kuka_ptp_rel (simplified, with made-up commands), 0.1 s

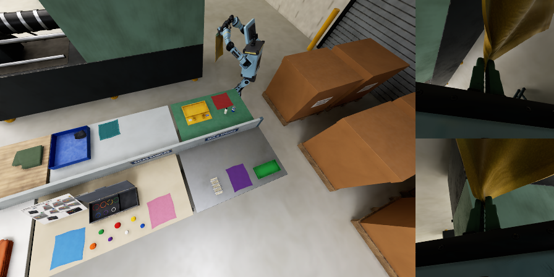R joints 122 23 -70 66 -110 94 -131, 632 -186 569, 62 1 -79, 14 98 11, 4. L joints 127 8 -80 56 -104 90 -58, 630 63 568, 61 -1 -79, -76 26 -59, 5. Torso joints 502. Base. Camera -284 2380 1829, 15 -42 -90, -89 -45 6

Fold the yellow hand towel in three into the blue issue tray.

R: PTP_REL {A1 0.00, A2 0.13, A3 0.04, A4 0.20, A5 0.03, A6 0.04, A7 0.06}
R: GRIP(6.1)
L: PTP_REL {A1 0.04, A2 -0.02, A3 0.00, A4 0.10, A5 0.00, A6 0.05, A7 0.10}
L: GRIP(6.2)
SET_base({forward 32.8, left 0.5, turn_left 3.22})
